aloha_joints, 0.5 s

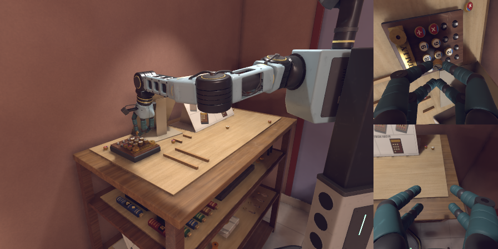R joints 105 84 -118 134 -123 30 -59, 481 -191 150, 65 46 -61, 58 -82 0, 49, tips 19 -32 131, 19 32 131, -19 32 131, -19 -32 131. L joints 103 122 -101 95 -95 73 -2, 277 667 101, 29 10 -95, 86 41 31, 13, tips 18 18 130, 19 -12 131, -19 -4 131, -19 7 131. Torso joints 745. Base. Camera -587 682 418, 92 -21 -33, -23 -97 0
[1.805, 2.134, -1.763, 1.658, -1.653, 1.275, -0.029, 0.12, 0.018, 0.018, 0.130, 0.019, -0.012, 0.131, -0.019, -0.004, 0.131, -0.019, 0.007, 0.131, 1.832, 1.463, -2.065, 2.341, -2.155, 0.524, -1.022, 0.43, 0.019, -0.032, 0.131, 0.019, 0.032, 0.131, -0.019, 0.032, 0.131, -0.019, -0.032, 0.131, 0.745, 0.000, 0.000, 0.000]

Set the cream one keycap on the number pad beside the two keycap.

[1.905, 1.947, -1.921, 1.315, -1.365, 1.161, 0.693, 0.00, 0.018, 0.007, 0.127, 0.018, 0.006, 0.123, -0.019, 0.014, 0.121, -0.019, -0.010, 0.122, 1.832, 1.463, -2.065, 2.341, -2.156, 0.524, -1.021, 0.43, 0.019, -0.032, 0.131, 0.019, 0.032, 0.131, -0.019, 0.032, 0.131, -0.019, -0.032, 0.131, 0.745, 0.000, 0.000, 0.000]
